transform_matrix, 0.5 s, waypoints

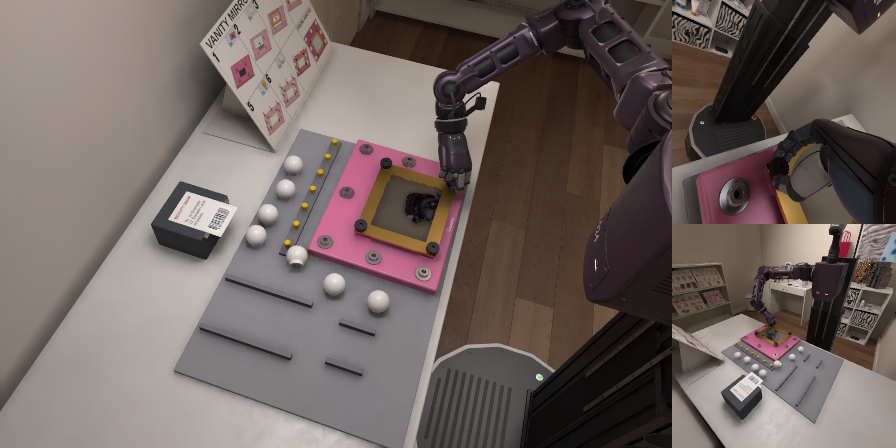R 335 -274 64, 0 0 -100, -53 85 0, 16, tips 8 25 103, 21 53 105, 7 56 105, -8 36 47, -18 35 43. Base. Camera 374 517 943, 15 -55 -82, -95 -32 4
matrix: -0.849 -0.529 -0.003 0.335 -0.529 0.849 0.000 -0.274 0.002 0.002 -1.000 0.064; gripper: 0.016; thumb: 0.008 0.025 0.103; index: 0.021 0.053 0.105; middle: 0.007 0.056 0.105; ring: -0.008 0.036 0.047; little: -0.018 0.035 0.043
base: 0.000 0.000 0.000

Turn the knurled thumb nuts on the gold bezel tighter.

matrix: -0.917 -0.399 -0.004 0.335 -0.399 0.917 0.002 -0.274 0.003 0.003 -1.000 0.064; gripper: 0.001; thumb: 0.026 0.057 0.086; index: 0.017 0.037 0.098; middle: 0.005 0.038 0.096; ring: -0.008 0.035 0.048; little: -0.018 0.035 0.042
